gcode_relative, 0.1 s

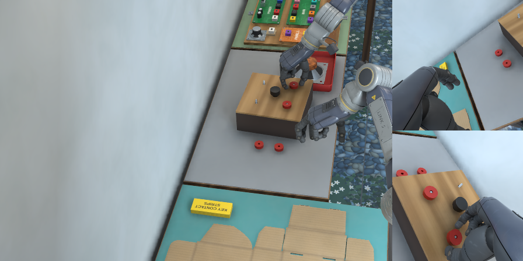R 491 -152 97, -1 -1 -100, 92 38 -1, 20, tips 15 22 125, 15 71 125, 7 43 72, -10 40 62, -21 39 57. L 401 184 191, 0 0 -100, -100 0 0, 84, tips 15 3 125, 24 -96 125, 7 -96 125, -10 -40 66, -21 -39 59. Base. Camera 424 1342 1288, 19 -71 -67, -98 -17 -10

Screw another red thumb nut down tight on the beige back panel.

T1 G91 G1 X0.0 Y0.0 Z0.0 A0.1 B-0.2 C6.8 S20.0
T1 M100 (little) -0.5 0.1 0.9
T2 G91 G1 X0.0 Y0.0 Z0.0 A0.0 B0.0 C0.0 S83.9
